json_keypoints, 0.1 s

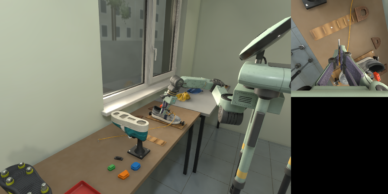R 642 7 937, 27 11 -96, 89 -41 20, 2. Base. Camera 157 1003 1439, 51 -79 -33, -83 -55 3
{"arm": {"points": [610.0, -6.3, 1051.4, 632.4, 11.2, 934.4, 651.6, 2.3, 938.7]}, "base": [0.0, 0.0, 0.000]}

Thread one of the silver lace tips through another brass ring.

{"arm": {"points": [592.1, 25.9, 1106.2, 632.9, 43.7, 994.3, 646.4, 29.6, 998.8]}}
